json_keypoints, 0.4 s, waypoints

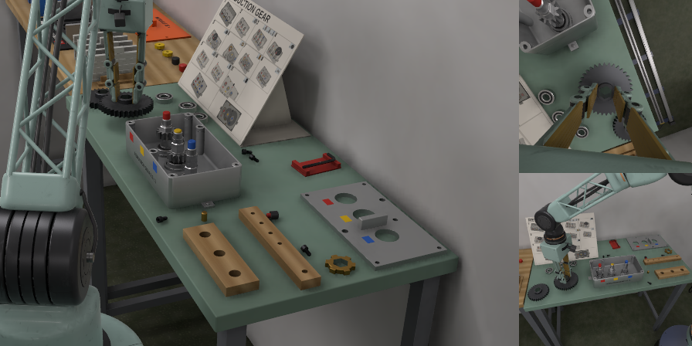R 838 -368 87, -1 0 -100, 53 85 0, 38. Base. Camera -1006 161 869, 80 -39 -46, -41 -91 5
{"arm": {"points": [839.1, -368.2, 207.1, 823.1, -392.7, 87.2, 853.7, -343.4, 87.0]}, "base": [0.0, 0.0, 0.000]}

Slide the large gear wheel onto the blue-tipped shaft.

{"arm": {"points": [805.4, -371.9, 286.7, 792.7, -392.6, 166.8, 817.9, -351.3, 166.7]}, "base": [0.5, -0.1, 0.000]}
